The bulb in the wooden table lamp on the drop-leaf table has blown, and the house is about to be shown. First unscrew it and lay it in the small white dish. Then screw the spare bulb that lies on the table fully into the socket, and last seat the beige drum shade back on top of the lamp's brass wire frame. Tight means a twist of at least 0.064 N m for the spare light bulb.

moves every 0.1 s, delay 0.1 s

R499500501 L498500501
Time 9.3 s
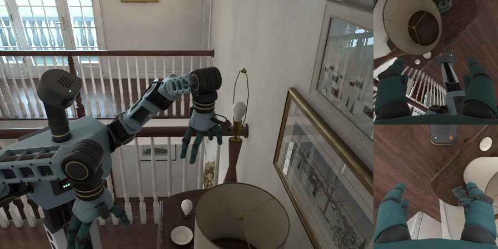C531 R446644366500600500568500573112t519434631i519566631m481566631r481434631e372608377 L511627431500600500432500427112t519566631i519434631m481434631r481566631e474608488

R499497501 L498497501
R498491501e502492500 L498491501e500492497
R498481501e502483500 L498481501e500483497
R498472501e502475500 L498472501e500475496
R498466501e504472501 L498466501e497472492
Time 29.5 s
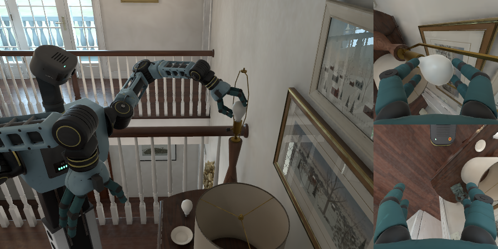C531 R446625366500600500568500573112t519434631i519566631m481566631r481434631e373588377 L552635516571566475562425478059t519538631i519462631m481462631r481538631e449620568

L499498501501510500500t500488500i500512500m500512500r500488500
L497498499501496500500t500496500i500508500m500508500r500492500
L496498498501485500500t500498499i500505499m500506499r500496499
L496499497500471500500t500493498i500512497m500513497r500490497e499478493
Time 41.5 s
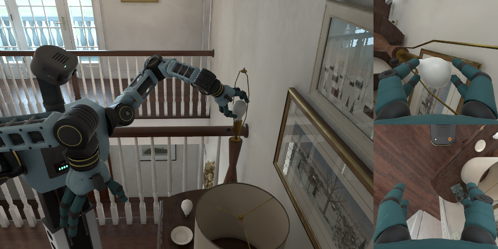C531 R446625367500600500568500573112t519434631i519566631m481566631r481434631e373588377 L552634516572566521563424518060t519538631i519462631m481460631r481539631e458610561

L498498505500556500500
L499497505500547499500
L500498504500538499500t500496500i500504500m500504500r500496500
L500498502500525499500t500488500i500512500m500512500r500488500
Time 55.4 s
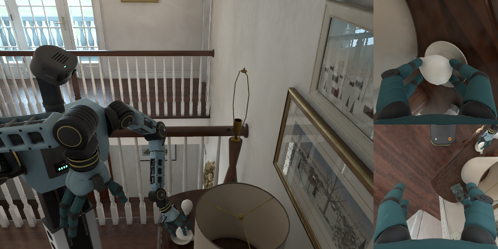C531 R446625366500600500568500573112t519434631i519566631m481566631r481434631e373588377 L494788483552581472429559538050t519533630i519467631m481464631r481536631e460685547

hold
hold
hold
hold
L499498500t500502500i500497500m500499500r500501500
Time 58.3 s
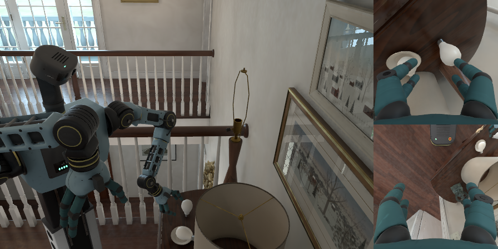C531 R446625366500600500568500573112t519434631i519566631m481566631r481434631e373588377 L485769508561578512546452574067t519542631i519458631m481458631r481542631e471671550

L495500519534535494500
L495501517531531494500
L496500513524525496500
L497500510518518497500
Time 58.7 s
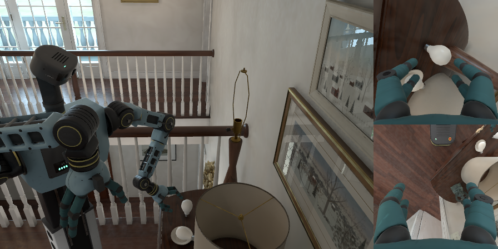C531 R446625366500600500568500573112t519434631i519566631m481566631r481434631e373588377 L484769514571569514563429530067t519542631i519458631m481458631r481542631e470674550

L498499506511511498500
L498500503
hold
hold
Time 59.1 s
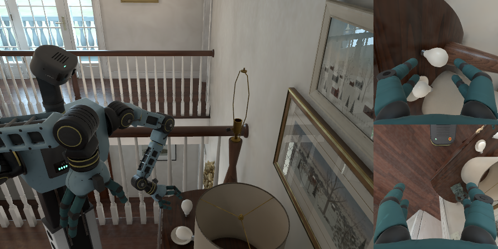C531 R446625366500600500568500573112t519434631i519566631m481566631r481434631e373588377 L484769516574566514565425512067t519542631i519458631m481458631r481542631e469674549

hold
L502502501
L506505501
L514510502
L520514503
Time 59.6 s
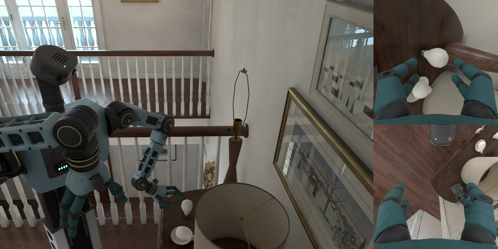C531 R446625366500600500568500573112t519434631i519566631m481566631r481434631e373588377 L485770516574566514565425512067t519542631i519458631m481458631r481542631e469675549

L524517503
L524517503t500496500i500504500m500504500r500496500
L521516503t500497500i500506500m500506500r500494500
L517514503i500503500m500503500r500497500
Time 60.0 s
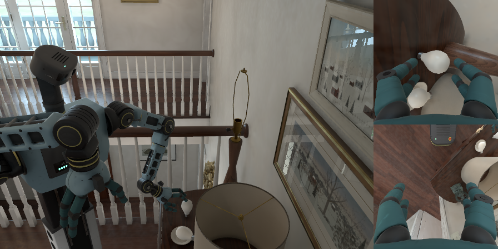C531 R447625366500600500568500573112t519434631i519566631m481566631r481434631e373588377 L493776517574566514564424512064t519540631i519460631m481460631r481540631e470676548

L514512503t500496500i500507500m500506500r500494500
L512510502t500499500i500500501m500500501r500500501
L509507502i500499500m500499500r500501500
L506505501m500498500
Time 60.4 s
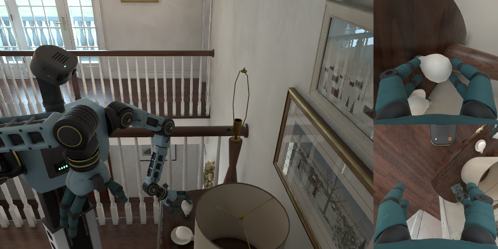C531 R446625366500600500568500573112t519434631i519566631m481566631r481434631e373588377 L498780518574566514565425512057t519537631i519464631m481463631r481537631e470678546

hold
L500501500
hold
hold
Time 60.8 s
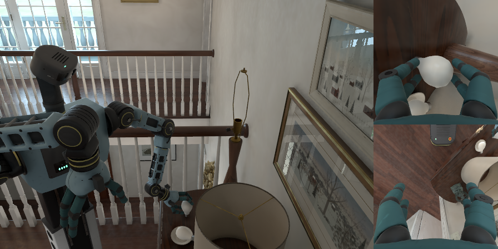C531 R446625366500600500568500573112t519434631i519566631m481566631r481434631e373588377 L500781518574566514565425512059t519538631i519462631m481462631r481538631e470678546

Lt500498500i500504500m500504500r500496500
L500500500500501500500t500494499i500510499m500509499r500490499
Lt500490500i500510500m500510500r500490500
Lt500488500i500511500m500512500r500488500
Lt500499500i500503500m500503500r500496500
Lt500496499i500510498m500509498r500490498
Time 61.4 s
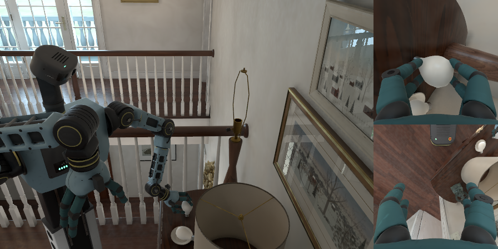C531 R446625366500600500568500573112t519434631i519566631m481566631r481434631e373588377 L500781518574566513565425512047t519531632i519468631m481469632r481532632e470678546

Lt500492497i500517496m500516496r500484496
Lt500491498r500483496
hold
hold
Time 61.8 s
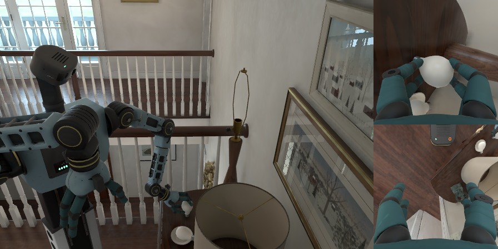C531 R446625366500600500568500573112t519434631i519566631m481566631r481434631e373588377 L500781518574566513565425512045t519531631i519469631m481470631r481531631e470678546

L499498500
L499495500
L499487500
L499478500
L499466501
L500457502502499499500
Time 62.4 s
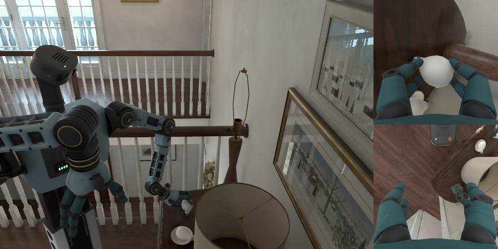C531 R447625366500600500568500573112t519434631i519566631m481566631r481434631e373588377 L500777518574566513565425512045t519531631i519469631m481470631r481531631e471674548

L502448508505497499500
L505442516510495498500
L508439526517492497500
L511437535523489497500
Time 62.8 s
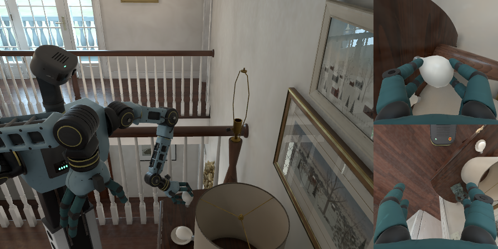C531 R446625366500600500568500573112t519434631i519566631m481566631r481434631e373588377 L501761521574565520564424509045t519531631i519469631m481470631r481531631e476661552

L514434539528487497500
L515431539531486498500
L516427532531486499500
L516424525530486500500
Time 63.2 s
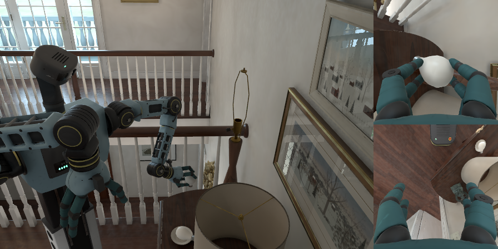C531 R447625367500600500568500573112t519434631i519566631m481566631r481434631e373588377 L505739534570553547563422494045t519531631i519469631m481470631r481531631e479648553

L518421513526486499500
L520419503521487499500
L522419492514489497500
L522420484507491496500
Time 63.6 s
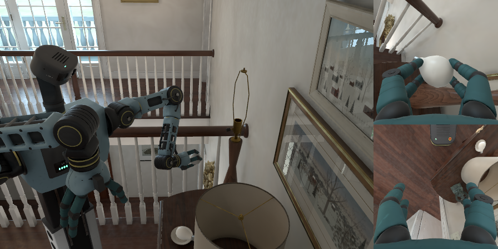C531 R447625366500600500568500573112t519434631i519566631m481566631r481434631e373588377 L511714539562538569565426483045t519531631i519469631m481470631r481531631e479636553

L521420477501493494500e496467499
L520420472496495492500e497460494
L518420469492497489500e495456493
L516420467490499487500e493457491
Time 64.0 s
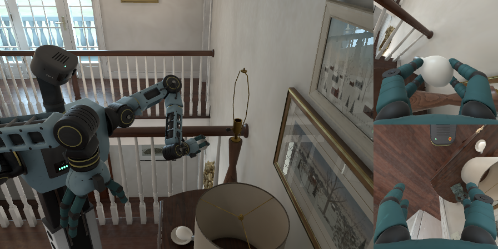C531 R447625367500600500568500573112t519434631i519566631m481566631r481434631e372588377 L519689532558534574562422487045t519531631i519469631m481470631r481531631e478624552

L513420466488500486500e489460493
L510421467487500485500e487460492
L508422468486501485500e482453488
L506425469486501485500e476446483
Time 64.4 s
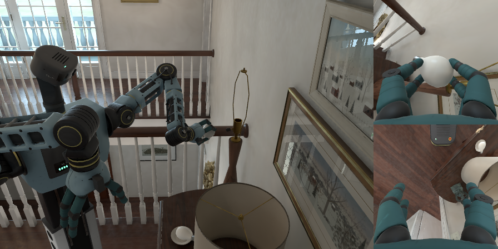C531 R447625366500600500568500573112t519434631i519566631m481566631r481434631e372588377 L524663521563535570549413499045t519531631i519469631m481470631r481531631e474610550

L504428469486502486500e470444480
L501433469486503487500e466448480
L500439472487504488500e471463486
L499448476489504489500
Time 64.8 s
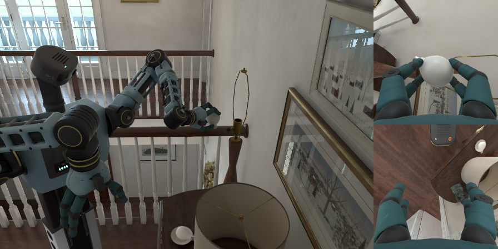C531 R447625366500600500568500573112t519434631i519566631m481566631r481434631e373588377 L526641511569535563536407512045t519531631i519469631m481470631r481531631e464593544

L499461482492503491500
L499473488494502494500
L500484494
hold
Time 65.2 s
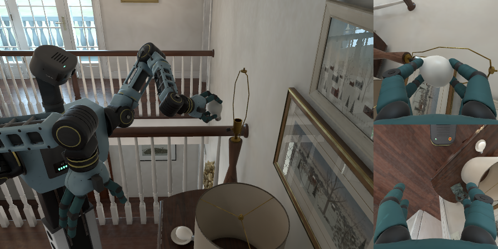C531 R446625366500600500568500573112t519434631i519566631m481566631r481434631e372588377 L526628504574534558528406520045t519531631i519469631m481470631r481531631e461591543

hold
hold
hold
hold
hold
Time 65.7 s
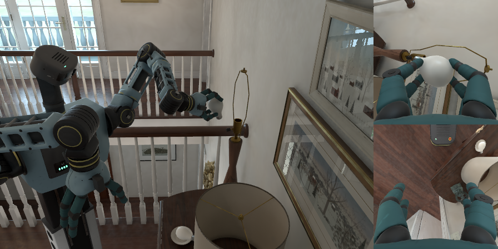C531 R446625366500600500568500573112t519434631i519566631m481566631r481434631e372588377 L526627504575534557527406521045t519531631i519469631m481470631r481531631e461591543

L503500502
L508500503
L517500506499501499500
L525500509
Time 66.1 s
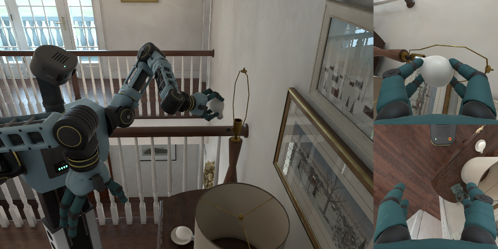C531 R446625366500600500568500573112t519434631i519566631m481566631r481434631e372588377 L529627505575534557527406521045t519531631i519469631m481470631r481531631e461591543

L532499511
L534500512
L533501512
L528502510
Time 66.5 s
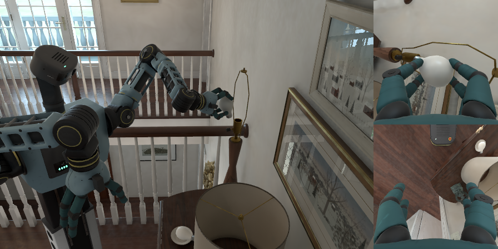C531 R446625367500600500568500573112t519434631i519566631m481566631r481434631e372588377 L540628509575534557527406521045t519531631i519469631m481470631r481531631e463593544

L522503508
L516504507
L511504505
L507502504
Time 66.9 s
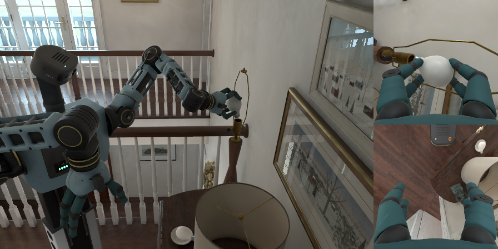C531 R447625366500600500568500573112t519434631i519566631m481566631r481434631e372588377 L547629511575534556527406521045t519531631i519469631m481470631r481531631e465594544

hold
hold
L498499500
hold
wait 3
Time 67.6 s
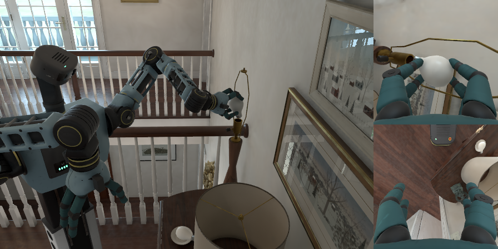C531 R447625366500600500568500573112t519434631i519566631m481566631r481434631e372588377 L548630512575534556527406521045t519531631i519469631m481470631r481531631e466595544

L497499500
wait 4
L498500500499500500500
L498501500
L498503500
L498504500
L497505500t499493499i501516496m501515496r501484496
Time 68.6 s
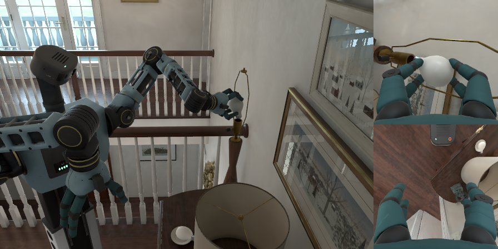C531 R447625366500600500568500573112t519434631i519566631m481566631r481434631e372588377 L548630512575535556527406522045t519531631i519469631m481470631r481531631e466595544

L496504499i501516496m501515496r501484496
L495502498i501516496m501515496r501484496
L494501497i501516497m501514497r501484496
L494500497500500501500i501516497m501514497r501484496
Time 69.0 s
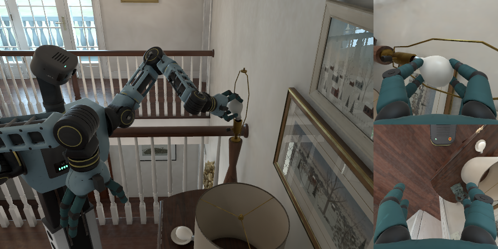C531 R447625366500600500568500573112t519434631i519566631m481566631r481434631e372588377 L547632511575535556527406522045t519531631i519470631m481470631r481531631e466595544

L494499498499500501500i501516497m501514497r501484496
L496499499498500503500i501516496m501514496r501484496
L499499501496500504500i501516496m501514496r501484496
L501499502495500506500i501516496m501514497r501484496
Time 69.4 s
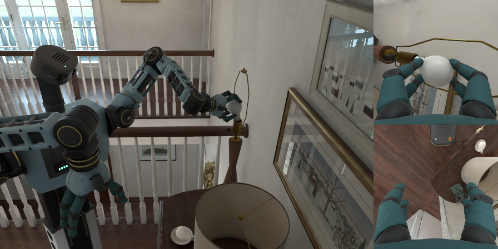C531 R447625366500600500568500573112t519434631i519566631m481566631r481434631e372588377 L547632511575537556528407523045t518531631i519470631m481470631r481531631e466595544

L502499503495500507500i501515496m501514497r501484496
L502499504494500508500i501515496m501514497r501484496
L503498504494500509500i501515497m501514497r501484497
L504498504493500509500i501515497m501514497r501484497
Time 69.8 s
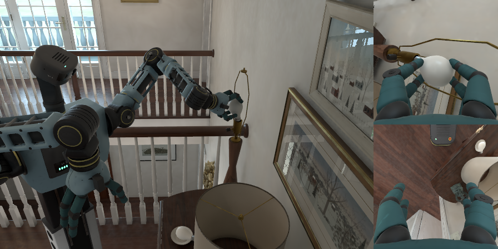C531 R447625367500600500568500573112t519434631i519566631m481566631r481434631e372588377 L548632512572545553535411529044t518531631i519470631m481471631r481531631e466597546

L504498504493500510500i501515497m501514497r501484497
L504498505493500509500i501515497m501513497r501484497
L504498505493500509500i501515496m501513497r501484496
L504499505494500508500i501515496m501513497r501484496
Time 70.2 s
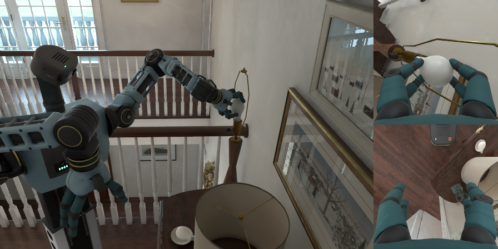C531 R447625367500600500568500573112t519434631i519566631m481566631r481434631e372588377 L550632513566557549544418535044t518531631i519470631m481471631r481531631e467599547

L503500504495500507500i501515496m501513497r501484496
L502502504496500506500i501515497m501513497r501484497
L502503503497500505500i501515497m501513497r501484497
L501503503497500503500i501515496m501513497r501484496
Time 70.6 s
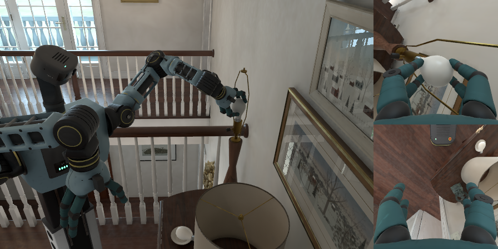C531 R447625366500600500568500573112t519434631i519566631m481566631r481434631e372588377 L552633514561565545551424540044t518531631i519470631m481471631r481531631e468601548

L500502502498500502500
L499501501
hold
hold
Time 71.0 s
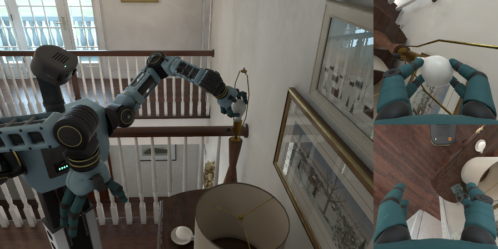C531 R447625367500600500568500573112t519434631i519566631m481566631r481434631e372588377 L552634515559567544553426542044t518531631i519470631m481471631r481531631e469601548

hold
L498499502500511500500
L497499504500524500500e482515526
L497499506500539500500e468524540
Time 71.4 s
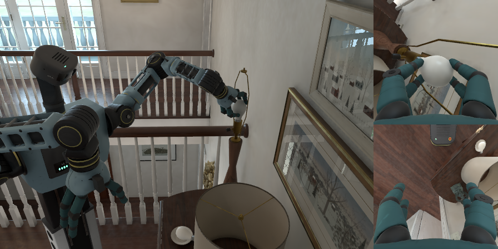C531 R447625366500600500568500573112t519434631i519566631m481566631r481434631e372588377 L553634515563568538557426537044t518531631i519470631m481471631r481531631e466603551

L496499507500550500500e457527543
L496500507500557500500
L497500506500559499500
L499499505500553498500
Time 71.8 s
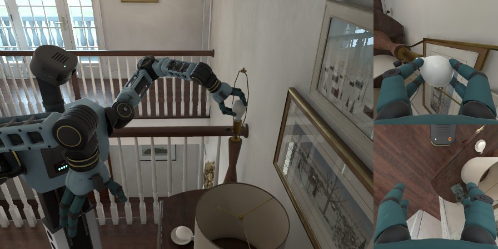C531 R446625367500600500568500573112t519434631i519566631m481566631r481434631e372588377 L552634516573568497568427498044t518531631i519471630m481471631r481531631e453613564

L500498504499543498500t500494499i501511498m501510498r501488498
L499498502500527497500t500498500i500503500m500503500r500496500
L498498500500512497500t500501500i500499500m500499500r500501500
L497498499500494497500t500503500i500497500m500497500r500503500
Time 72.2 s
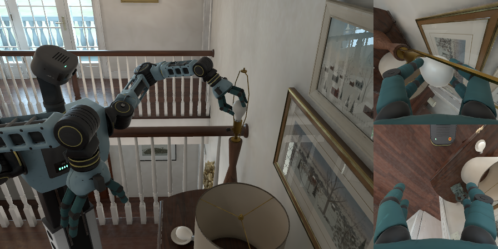C531 R447625367500600500568500573112t519434631i519566631m481566631r481434631e373588377 L552634516568567469561426474046t519532631i519469631m481470631r481532631e450620568

L497499497500478498500t500505500i500495500m500495500r500505500
L497499495500461499500t500506500i500493500m500492500r500506500
L498499494501449499500t500504500m500493500r500505500
L499499493501442499500m500496500r500502500
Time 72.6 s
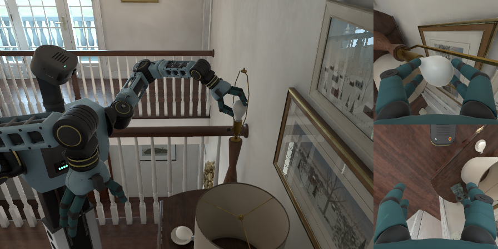C531 R446625367500600500568500573112t519434631i519566631m481566631r481434631e373588377 L552635516574567494566425495058t519538631i519463631m481463631r481538631e451613565

L501498493500439498500
L502498494499438498500
L502499496499438498500
L501501496500443499500
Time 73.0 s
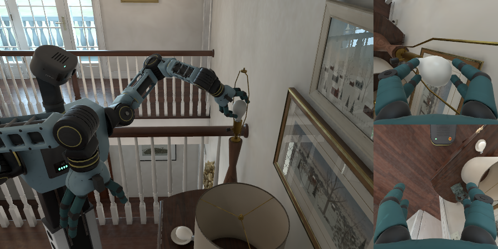C531 R447625366500600500568500573112t519434631i519566631m481566631r481434631e373588377 L553634516562566543554425538060t519538631i519462630m481462631r481538631e469604550

L500501495500451499500
L499501495500465499500t500488500i500512500r500488500
L498500496
L497500500500498500500t500488500i500512500r500488500
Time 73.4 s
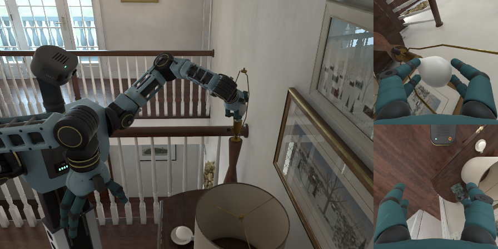C531 R447625366500600500568500573112t519434631i519566631m481566631r481434631e372588377 L553634515536565566531424558045t519530631i519468631m481461631r481532631e478598533

L496499502500514500500t500500499i500502500m500506500r500497499
L495499504500530500500t500496499i500509498m500513499r500491498
L495500505500544500500t500493498i500516497m500518498r500485496e473524558
L494500505500554500500t500492498i500516496r500484496e463532566
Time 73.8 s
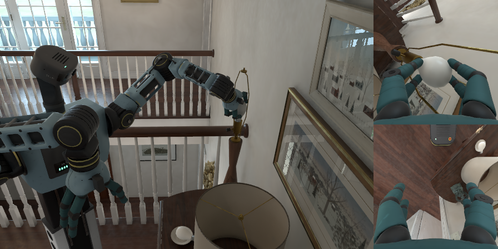C531 R447625366500600500568500573112t519434631i519566631m481566631r481434631e372588377 L553634515551566555545425548042t519528631i519470631m481466631r481530631e474602543

L494500504500558500500r500484496e454532562
L495500504500559500500e449530553
L496500505500560500500
L497500505500561499500
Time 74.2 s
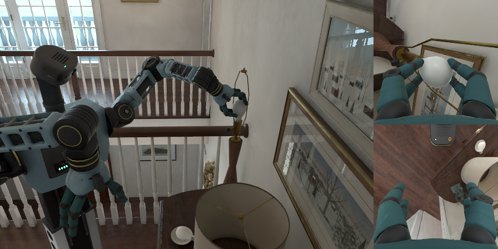C531 R446625367500600500568500573112t519434631i519566631m481566631r481434631e373588377 L553635516574566512566425511041t519528630i519471630m481467631r481531631e458611561

L497499504500555499500
L498499504500545499500t500494499i500510498m500510498r500487497
L499499503500529499500t500497499i500504499m500503499r500495499
L499499501499513499500t500501500i500499500m500499500r500501500
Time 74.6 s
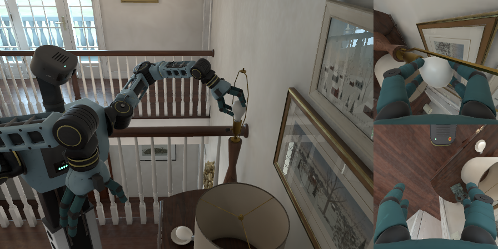C531 R446625367500600500568500573112t519434631i519566631m481566631r481434631e373589377 L552635516570566472561425475041t519529630i519471630m481467631r481532631e450620568

L498498499500495499500t500503500i500497500m500497500r500502500
L496498498500480500500t500504500i500495500m500495500r500504500
L496498496500463500500t500508500i500492500m500492500r500506500
L497498494500450500500t499508500i500491500m500496500
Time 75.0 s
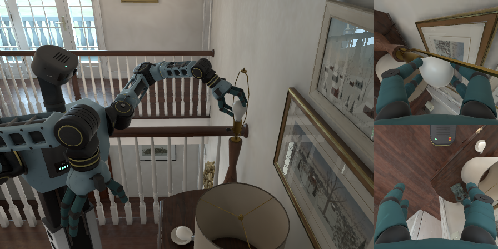C531 R446625367500600500568500573112t519434631i519566631m481566631r481434631e372589377 L552635516573566482564425484052t519534630i519466630m481463631r481536631e450617567

L498498493500443499500t499505501i500495501m500499500r500502500
L501498493500442498500t500501501i500498501e555481463
L502499495500442498500e560486455
L502500497499443499500t500499500e555480445
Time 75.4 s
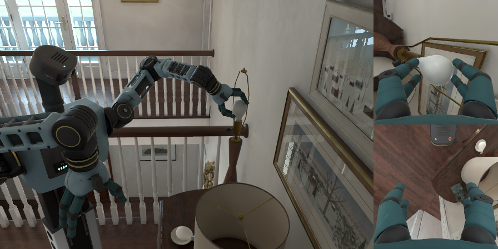C531 R446625366500600500568500573112t519434631i519566631m481566631r481434631e373588377 L553634515569566529561425524061t519539631i519461631m481461631r481538631e464609556

L501500498499444499500
L500500496500450499500
L499500494501459499500t500494500i500506500r500494500
L499500495501474499500t500488500i500512500m500501500r500488500
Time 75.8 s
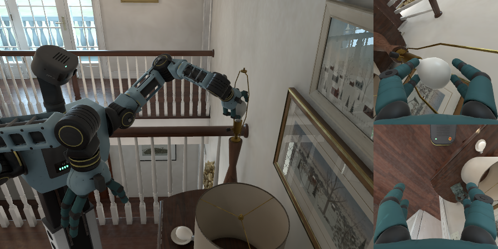C531 R447625366500600500568500573112t519434631i519566631m481566631r481434631e372588377 L553634515542566562537425554058t519537631i519462631m481461631r481537631e477600537

L498500498500490500500t500488500i500512500r500488500
L497500501500507500500t500496500i500505500m500502500r500496500
L496500503499522500500t500499499i500505499m500509500r500494499
L495500505500536500500t500495498i500512497m500515498r500488497
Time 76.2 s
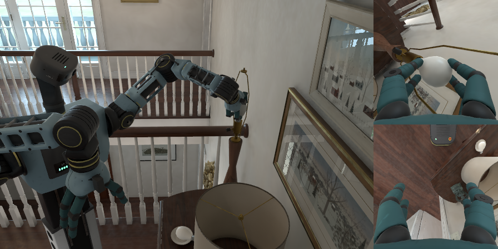C531 R447625366500600500568500573112t519434631i519566631m481566631r481434631e372588377 L553634515541566563536424555044t519529631i519469632m481464631r481531631e477600536

L495499504500548500500t500491498i500516496m500518497r500483496e470529561
L495499504500557500500t500492498i500516496e452522562
L495500504500563500500e439518557
L495500506500564500500e439525551
